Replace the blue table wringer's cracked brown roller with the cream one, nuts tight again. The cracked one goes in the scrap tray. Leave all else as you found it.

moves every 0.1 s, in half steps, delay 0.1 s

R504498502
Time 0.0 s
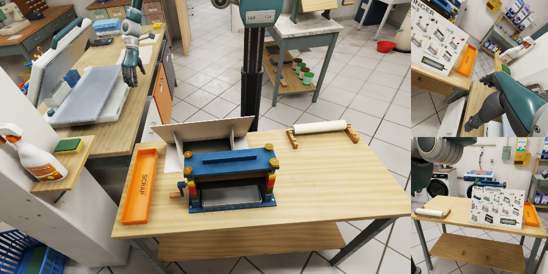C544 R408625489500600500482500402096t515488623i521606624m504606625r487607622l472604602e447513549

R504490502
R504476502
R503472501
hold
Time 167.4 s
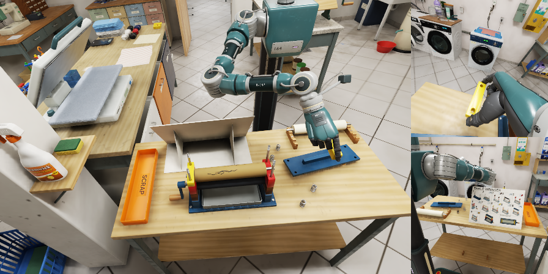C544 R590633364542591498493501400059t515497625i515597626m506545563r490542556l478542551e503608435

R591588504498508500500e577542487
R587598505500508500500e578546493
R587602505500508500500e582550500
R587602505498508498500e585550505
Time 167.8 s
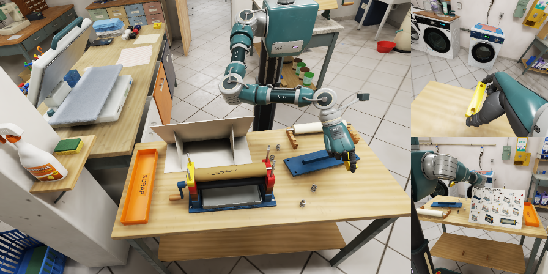C544 R611654365542591495486501401059t515497625i515597626m506545563r490542556l478542551e519616432

R587600505498508498500e592546510
R585602505500510500500e597542513
R577602505500508500500e596536517
R562604504498506500500e585520514
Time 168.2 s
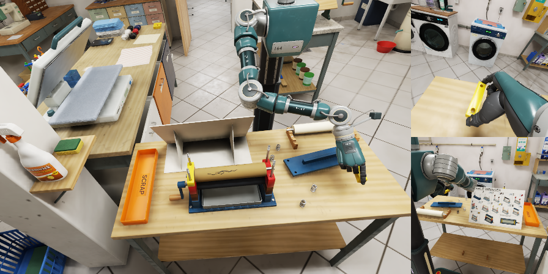C544 R628675365542591492480501402059t515497625i515597626m506545563r490542556l478542551e537625433

R541594501498504500500e569512513
R520580499e548514514
R506558501e530516516
R498536502
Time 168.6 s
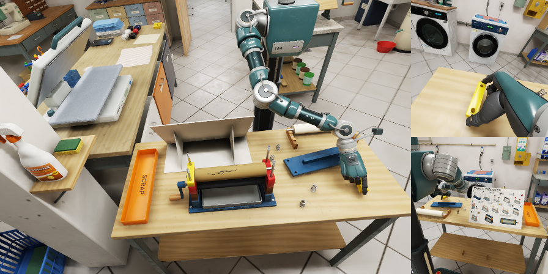C544 R636693365541591491478500402059t515497625i515597626m506545563r490542556l478542551e551629436

R498522502
R500516502
R500514502
hold
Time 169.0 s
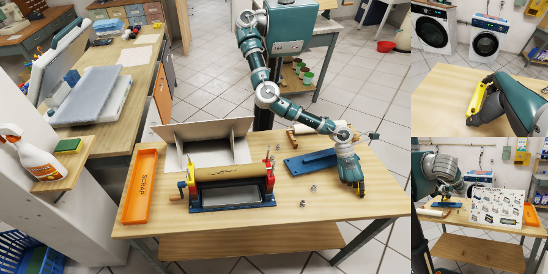C544 R636698365541591491478500402059t515497625i515597626m506545563r490542556l478542551e554631438

hold
R498504502
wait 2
R498502502
Rt500524502i501475502r500501499
R498500502t500509501i500491501
Rt500499500i500501500r500499500
Ri500501500r500499500
Rt500499500i500501500
Rt500499500i500501500
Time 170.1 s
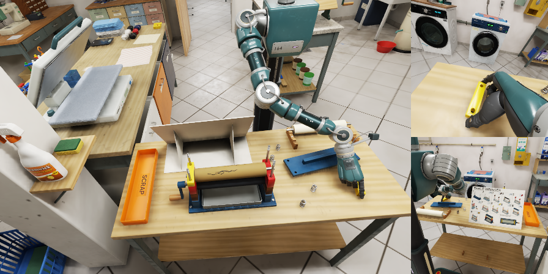C544 R635698365541591491478500402063t515494624i516599625m506545563r490542556l478542551e554632439

Rt500497499i500504499m500500501r500500501l500500501
R500500502t500495499i500505499m500499505r500498503l500498504
Rt500495499i500505499m500498507r500499506l500499503
Rt500497499i500502499m500499507r500499504l501498505
Rm500500506r500500503l501500503
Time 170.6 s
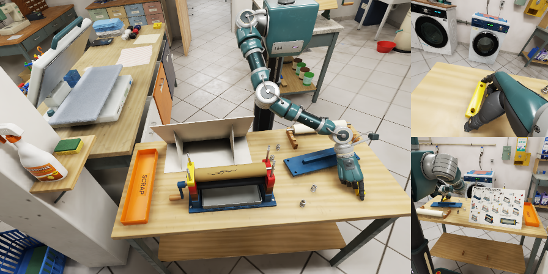C544 R635698365541591491478500402072t515488623i515606624m506543568r490540560l478540554e554632439

Ri500501500r500500502l500500503
Rt500502501r500500502l500500502
Rm500500501r500500502
R500498502r500500502l501500501
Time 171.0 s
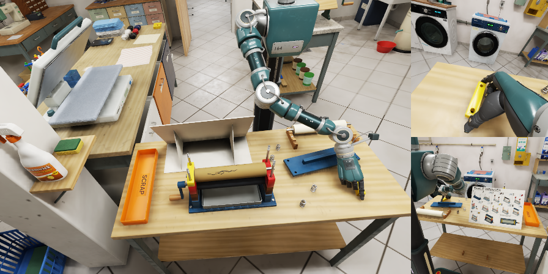C544 R635698365541591491478500402072t516488623i516606624m506543574r490540564l478540558e554632439

R500486502r500500502l501500501
R500472502
R498460502
R500454502
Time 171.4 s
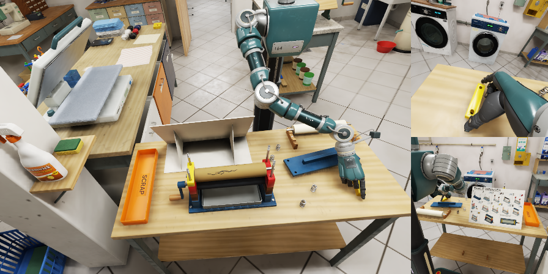C544 R635696365541591491478500402072t515488623i516606624m506543574r490540566l479540559e553631438

R500438502e481476482
R500420502e480464474
R500396502e475440463
R498378500e475430461
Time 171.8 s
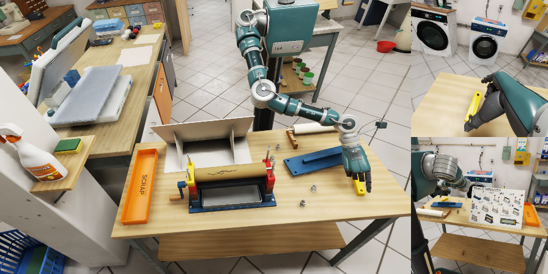C544 R635681365541591491478500402072t515488623i516606624m506543574r490540566l479540559e549627435

R492372500e472432465
R481378498e470444474
R464390496e460448478
R449402491
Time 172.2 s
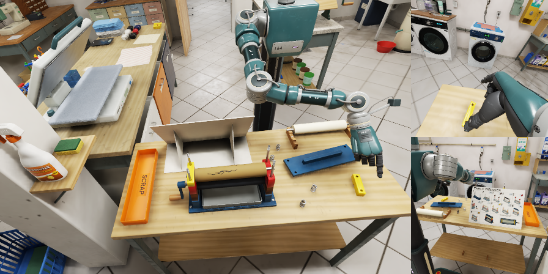C544 R633656365541591491478500402072t515488623i516606624m506543574r490540566l479540559e543614428

R431420487500498500500
R416432484500496500500
R397450480502494500500
R382460477502494500500
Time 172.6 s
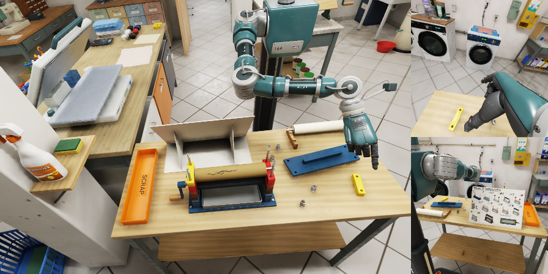C544 R618640362541591491480500402072t515488623i516606624m506543574r490540566l479540559e530606426

R371470476500494500500
R369474474500494500500
R369476474500494502500
R369476474500494502500
